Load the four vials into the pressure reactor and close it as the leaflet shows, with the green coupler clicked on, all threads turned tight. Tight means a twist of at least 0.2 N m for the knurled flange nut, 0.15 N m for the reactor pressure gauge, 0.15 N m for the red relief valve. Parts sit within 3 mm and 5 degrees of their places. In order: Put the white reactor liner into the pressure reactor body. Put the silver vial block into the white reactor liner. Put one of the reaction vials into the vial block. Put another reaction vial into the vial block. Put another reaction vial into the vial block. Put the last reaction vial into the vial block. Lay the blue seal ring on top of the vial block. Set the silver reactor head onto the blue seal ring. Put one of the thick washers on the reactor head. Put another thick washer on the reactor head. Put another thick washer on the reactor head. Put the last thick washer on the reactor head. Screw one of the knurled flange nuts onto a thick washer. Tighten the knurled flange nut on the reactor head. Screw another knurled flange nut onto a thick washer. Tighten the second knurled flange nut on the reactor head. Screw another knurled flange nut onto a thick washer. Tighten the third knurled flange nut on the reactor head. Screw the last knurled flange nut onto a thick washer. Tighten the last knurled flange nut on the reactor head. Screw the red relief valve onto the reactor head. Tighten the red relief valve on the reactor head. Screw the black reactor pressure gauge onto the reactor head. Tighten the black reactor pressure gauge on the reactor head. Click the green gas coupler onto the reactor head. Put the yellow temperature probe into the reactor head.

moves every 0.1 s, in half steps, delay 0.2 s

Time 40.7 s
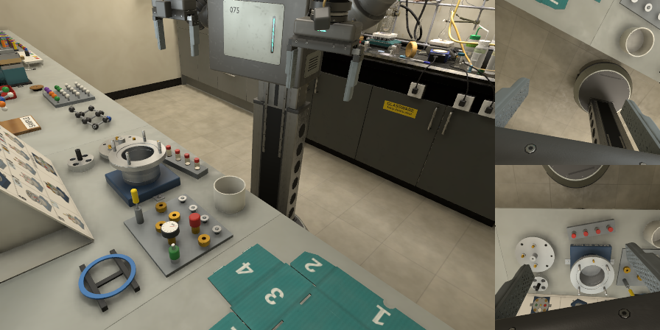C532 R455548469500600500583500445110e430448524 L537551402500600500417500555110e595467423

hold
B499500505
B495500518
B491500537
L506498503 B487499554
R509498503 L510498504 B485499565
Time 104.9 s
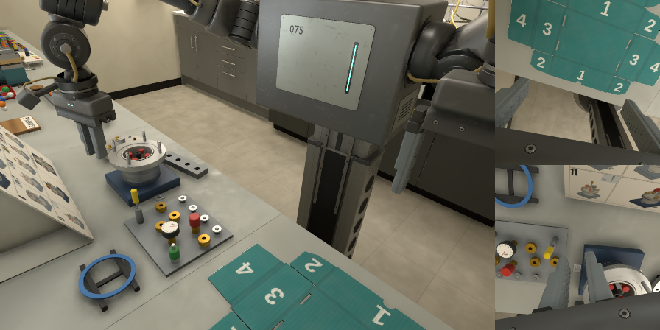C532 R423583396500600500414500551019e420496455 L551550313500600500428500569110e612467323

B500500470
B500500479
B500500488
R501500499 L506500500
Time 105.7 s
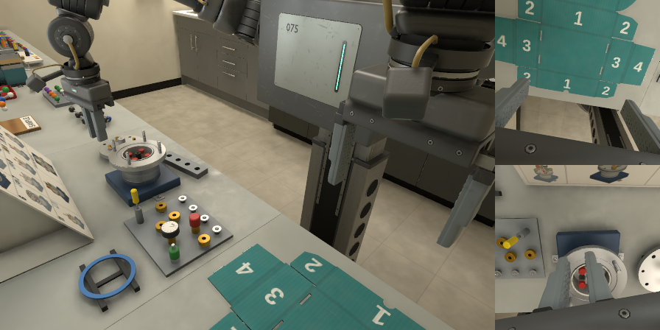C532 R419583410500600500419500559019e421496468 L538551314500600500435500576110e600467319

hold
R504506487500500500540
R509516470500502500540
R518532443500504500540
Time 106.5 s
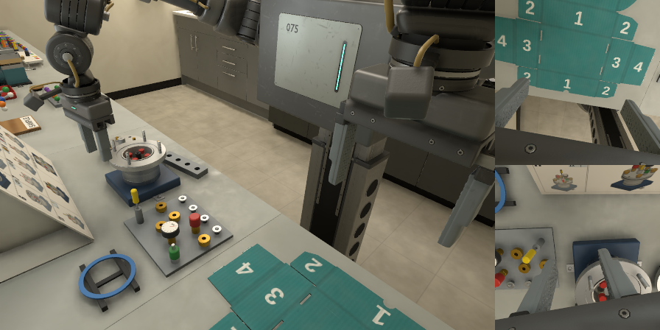C532 R423590395501600501421500561063e423501453 L538550314500600500435500576110e600467319

R529552404500506500532
R529554404500506500500
R531554403
R531556403499504501500
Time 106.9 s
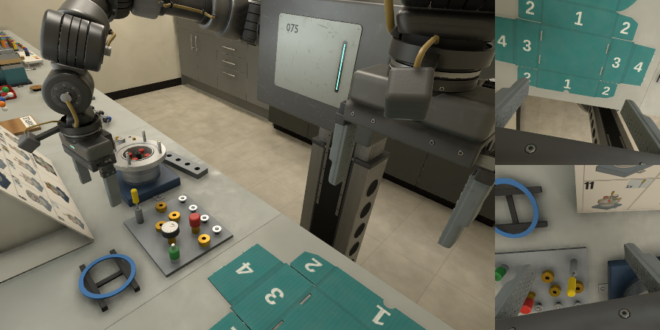C532 R428600378501600501423500564110e429508438 L538550314500600500435500576110e600467319

R529554404499506501500
R528556408499506501500
R524554419499504501500
R516546439
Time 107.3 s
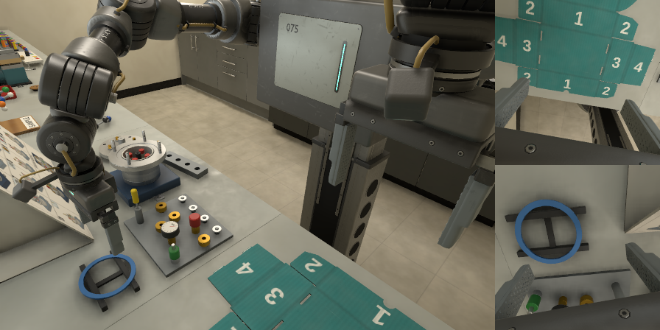C532 R435612356501600501426500567110e447523414 L538551314500600500435500576110e600467319

R510534460499502501500
R502518483
hold
hold
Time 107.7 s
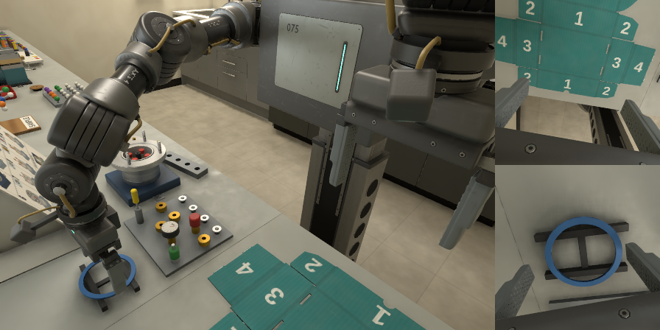C532 R438619347500600500427500568110e459532405 L538551314500600500435500576110e600467319

hold
hold
hold
R500500506500504500500
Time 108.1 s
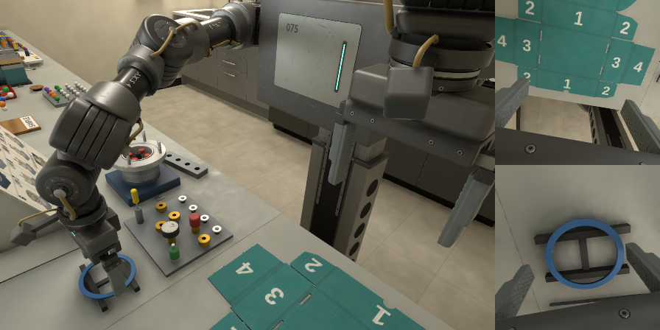C532 R437620347500600500427500568110e461533404 L538550314500600500435500576110e600467319

R499498510500508500500
R498498514500512500500
R498498514500512500500
hold
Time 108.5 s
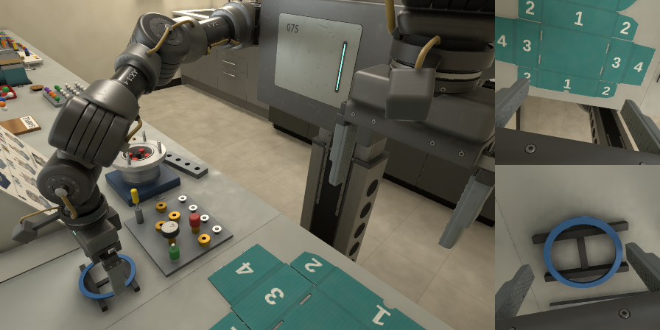C532 R437620348500600500429500571110e459533405 L538551314500600500435500576110e600467319

R500500503
hold
hold
hold
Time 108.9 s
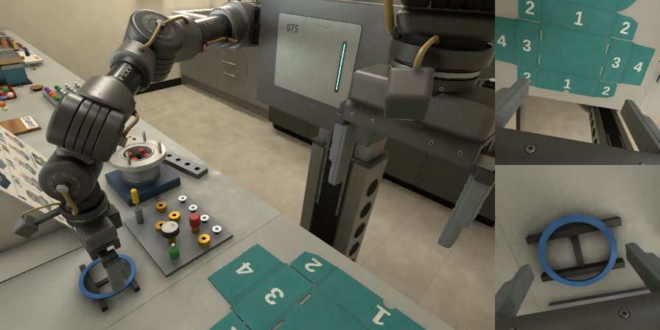C532 R437620350500600500432500574110e456532407 L538550314500600500435500576110e600467319

hold
R499500501
R499500501
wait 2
R500510500
R500520500
R501526501
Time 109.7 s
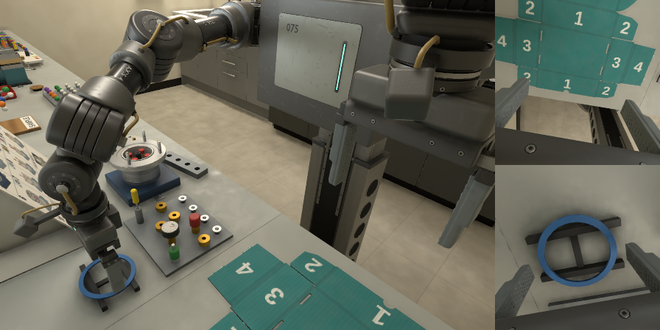C532 R437620350500600500432500574110e456532407 L538550314500600500435500576110e600467319

R499524501
R499514501
hold
hold
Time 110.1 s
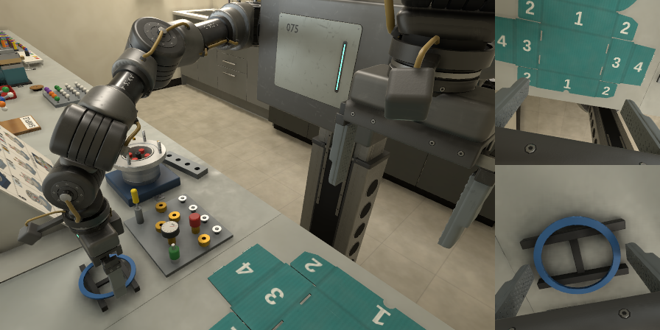C532 R437624350500600500432500574110e457535406 L538551314500600500435500576110e600467319

R500500500500500500497
R500500500
hold
R500500500500500500497
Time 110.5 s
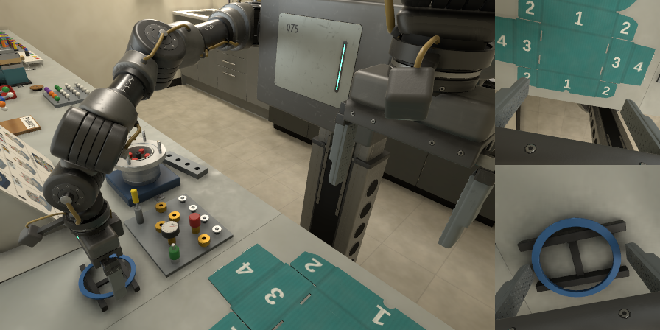C532 R437625350500600500432500574107e457536406 L538550314500600500435500576110e600467319

hold
R501500501500500500497
hold
R500498500500500500497
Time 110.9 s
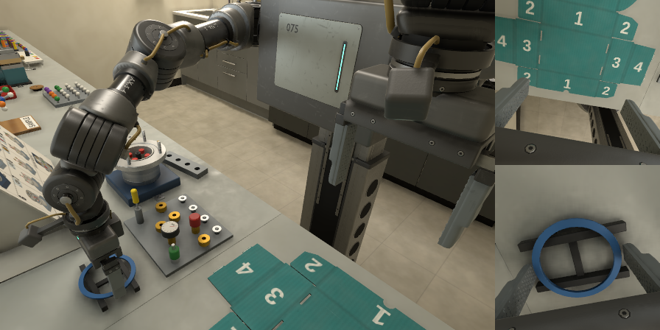C532 R437625350500600500432500574101e457536406 L538550314500600500435500576110e600467319

hold
hold
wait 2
R500486500
R500466500
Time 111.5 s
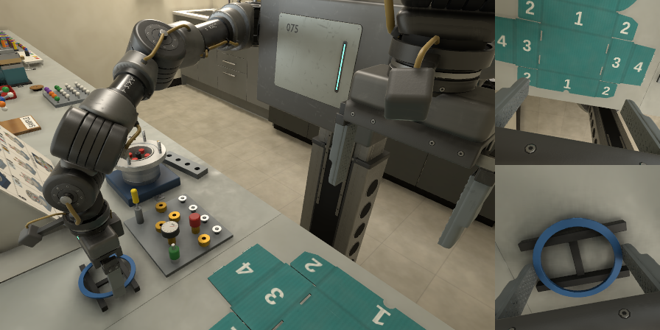C532 R437625350500600500432500574101e457536406 L538551314500600500435500576110e600467319

R499434501
R499414504
R498410520
R499422540
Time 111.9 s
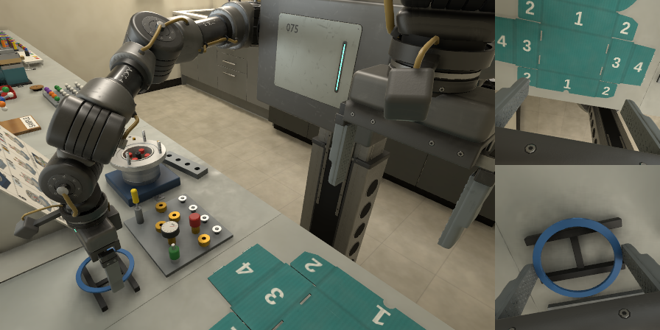C532 R437618350500600500432500574101e456531407 L538551314500600500435500576110e600467319

R494440568501502499500e423432573
R490454592e413440594
R490462605499502499500e419440599
R492464608499502499500e429446603
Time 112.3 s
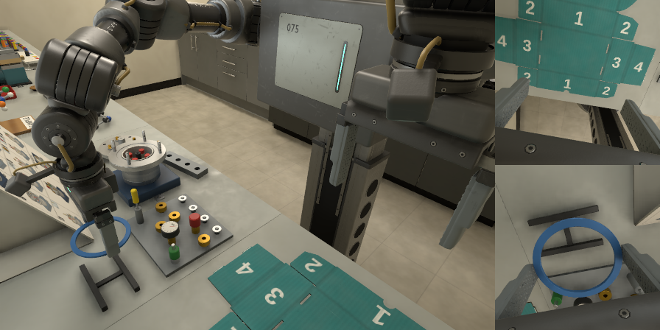C532 R436603357500600500433500574101e445517416 L538551314500600500435500576110e600467319

R494464609
R494464609501502499500
R491462609
R491464606501502499500e471452596
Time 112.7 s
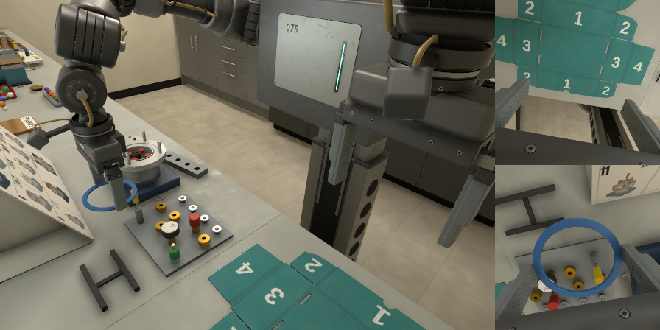C532 R435594381500600499433500575101e428504442 L538550314500600500435500576110e600467319

R491464609e479448598
R491464609501502499500
R494464609
R492464605501502499500
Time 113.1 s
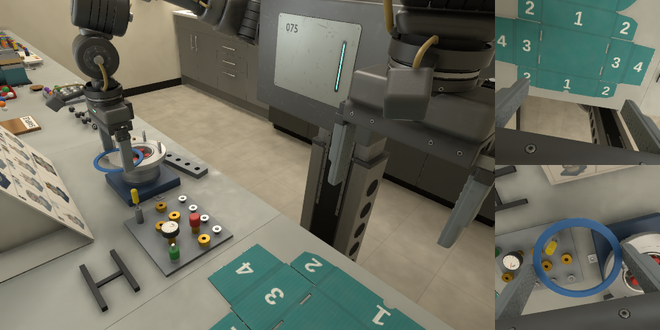C532 R433587402500600499434500575101e422496463 L538551314500600500435500576110e600467319

R492470599
R492480588503502500500
R497510562
R497544535e489524523
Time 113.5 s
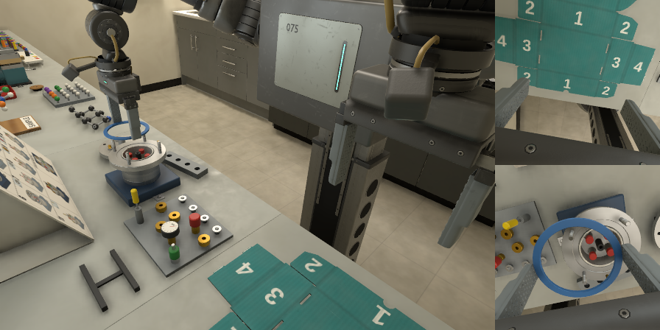C532 R431580423500600499435501576101e420493483 L538550314500600500435500576110e600467319

R499578513e483542495
R497590503e480552487
R500578500e484548482
R500552500e490534488
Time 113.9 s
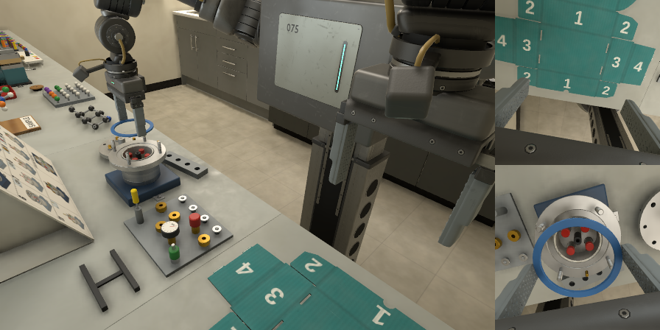C532 R431590429500600500435500576101e417500484 L538550314500600500435500576110e600467319

R501524501e494516497
Re499504499
hold
hold
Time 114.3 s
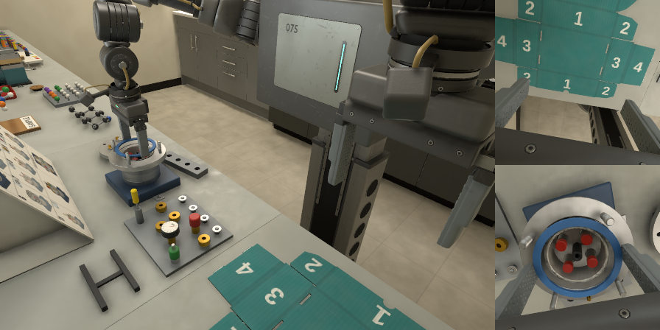C532 R431599429500600500435500576101e416505483 L538550314500600500435500576110e600467319

hold
R500500500
hold
R500504500
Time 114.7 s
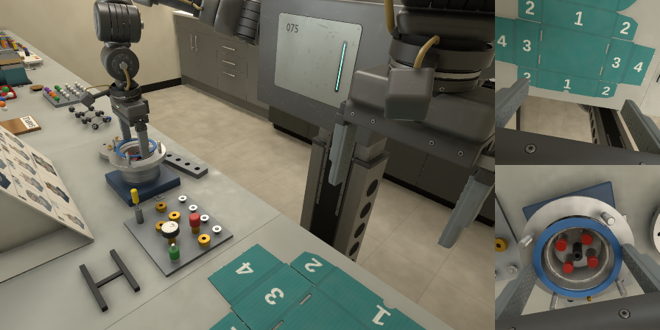C532 R431599429500600500435500576101e416505483 L538551314500600500435500576110e600467319

R500510500
R500514500
R500514500
R500510500
hold
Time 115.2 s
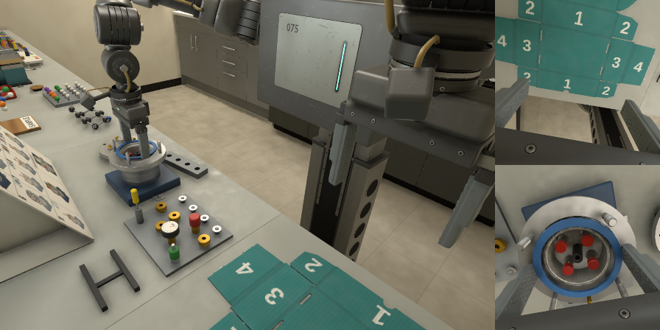C532 R431601429500600500435500576101e415506482 L538551314500600500435500576110e600467319

hold
hold
R500500500500500500507
hold
hold
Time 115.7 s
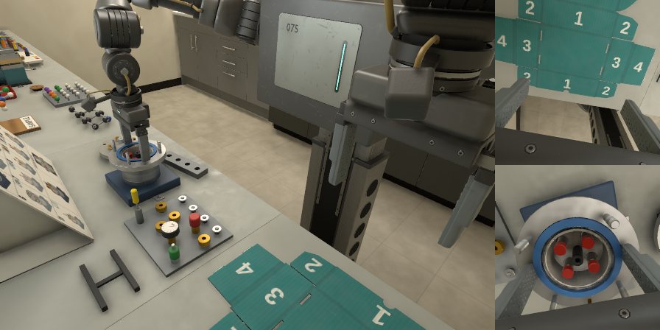C532 R431602429500600500435500576101e415507482 L538550314500600500435500576110e600467319

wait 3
R497488506500502500500
R491476516500506500500
R474472539500516500500
R458478565500526500460
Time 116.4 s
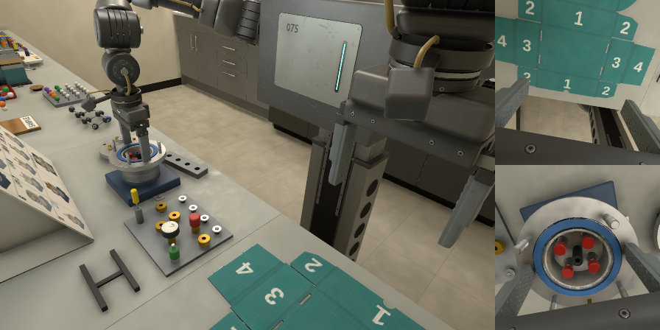C532 R430601430500600500436500577108e416506484 L538551314500600500435500576110e600467319

R446492584500534500460
R441500593500536500460e508512603
R441508593500536500460e512520599
R441512590500536500460e516520591
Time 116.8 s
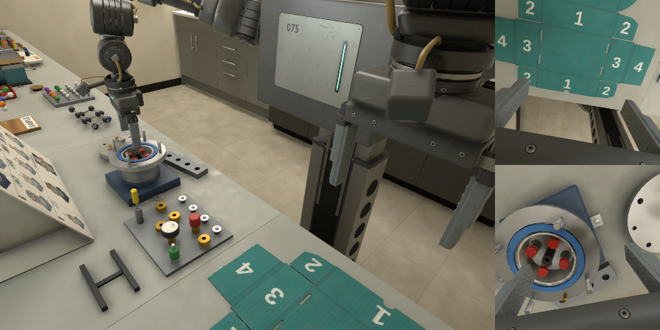C532 R422598443500600500452500587096e416507502 L538550314500600500435500576110e600467319

R444518587500536500463
R442526588501536501500
R449540581501532501500
R457550567500526500500
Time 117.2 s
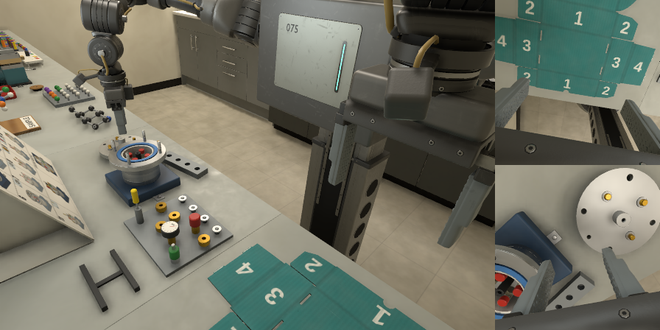C532 R412600459500600499472501596051e419510516 L538550314500600500435500576110e600467319

R472548542500518500500
R487540520
R496520504501502501500
R500508500
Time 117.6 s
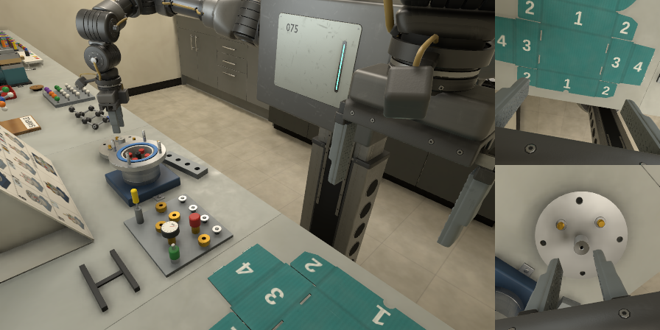C532 R403610473501600499491501600038e421518526 L538550315500600500435500576110e600467319

hold
hold
hold
R503508500
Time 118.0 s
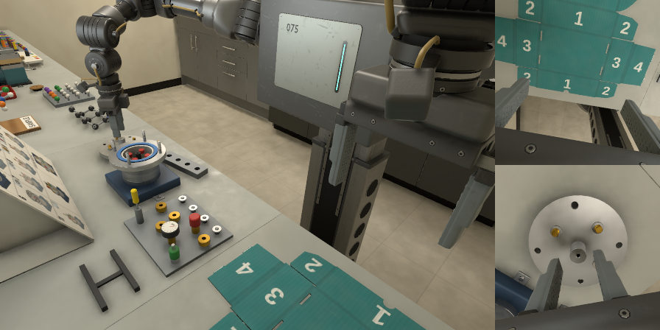C532 R403611473500600500491500600038e421519526 L538551314500600500435500576110e600467319

R503520500
R503534500
R500542500e496526499
R501540501e496528496
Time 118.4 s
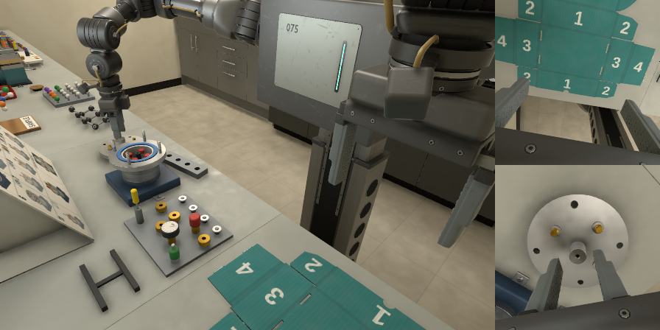C532 R403614473500600500491500600038e421520525 L538550314500600500435500576110e600467319

R501530501e497524497
R500514500e499512499
hold
hold
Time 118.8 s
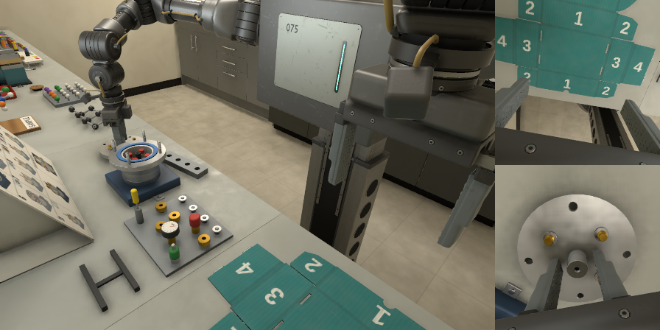C532 R403621473500600500491500600038e420525524 L538550314500600500435500576110e600467319

R500500500500500500462
hold
hold
hold
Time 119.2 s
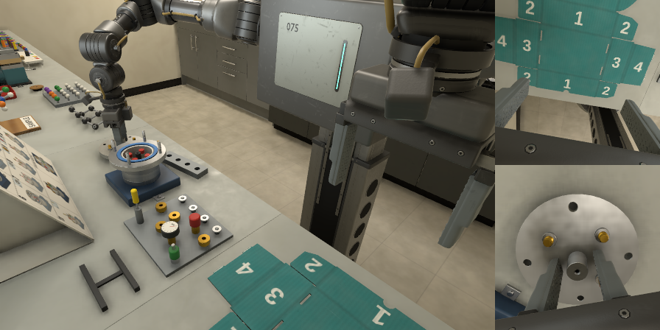C532 R403621473500600500491500600031e420525524 L538550314500600500435500576110e600467319

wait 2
R500484500
R500466500
R501430496499498501500
R507400490499492501500
